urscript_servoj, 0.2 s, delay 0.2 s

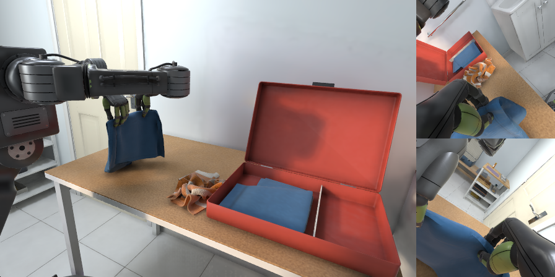R joints 89 40 -90 87 120 -59 -48, 505 -84 238, 0 9 -100, 6 99 9, 3, tips 18 42 122, 20 61 126, 4 59 126, -13 55 122, -28 55 109. L joints 79 15 -75 112 81 -72 5, 336 -91 239, 0 8 -100, -1 100 8, 3, tips 17 -42 123, 21 -61 126, 4 -59 125, -13 -55 122, -28 -56 110. Torso joints 469. Base. Camera -293 -843 501, 84 44 -33, 48 -88 4
servoj([1.5606, 0.6918, -1.5648, 1.5160, 2.0889, -1.0267, -0.8384]) # right
rq_move(248) # right
set_thumb([0.018, 0.042, 0.122]) # right
set_index([0.020, 0.061, 0.126]) # right
set_middle([0.004, 0.059, 0.126]) # right
set_ring([-0.013, 0.055, 0.122]) # right
set_little([-0.028, 0.055, 0.109]) # right
servoj([1.3725, 0.2658, -1.3167, 1.9491, 1.4082, -1.2603, 0.0891]) # left
rq_move(246) # left
set_thumb([0.017, -0.042, 0.123]) # left
set_index([0.021, -0.061, 0.126]) # left
set_middle([0.004, -0.059, 0.125]) # left
set_ring([-0.013, -0.055, 0.122]) # left
set_little([-0.028, -0.056, 0.110]) # left
set_torso([0.469])
set_base([0.000, 0.000, 0.0000])

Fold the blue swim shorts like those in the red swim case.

servoj([1.6489, 0.5144, -1.5898, 1.4545, 2.0880, -0.9943, -0.7023]) # right
rq_move(255) # right
set_thumb([0.018, 0.065, 0.111]) # right
set_index([0.020, 0.042, 0.119]) # right
set_middle([0.005, 0.051, 0.122]) # right
set_ring([-0.012, 0.054, 0.122]) # right
set_little([-0.028, 0.054, 0.109]) # right
servoj([1.4029, 0.4789, -1.2077, 2.0684, 1.5664, -1.3276, 0.0050]) # left
rq_move(255) # left
set_thumb([0.019, -0.066, 0.112]) # left
set_index([0.020, -0.043, 0.119]) # left
set_middle([0.004, -0.050, 0.121]) # left
set_ring([-0.012, -0.052, 0.122]) # left
set_little([-0.028, -0.054, 0.110]) # left
set_torso([0.467])
